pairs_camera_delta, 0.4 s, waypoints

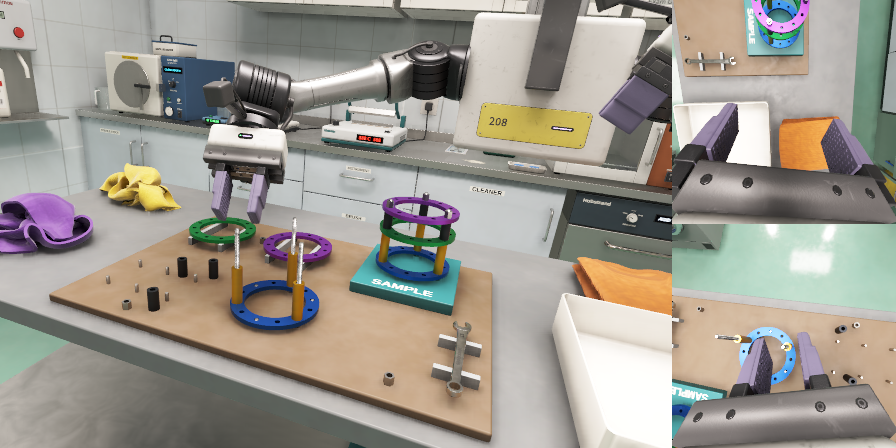R -122 -20 518, -9 93 -36, -100 -10 1, 32. L 350 -134 517, -47 73 50, 50 -24 83, 94. Camera 317, 8 -94 -34

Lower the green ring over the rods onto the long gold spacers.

R: position x=-29 y=+1 z=+100 rotation rx=+1.8 ry=+23.7 rz=+7.2 | L: position x=+0 y=+0 z=+1
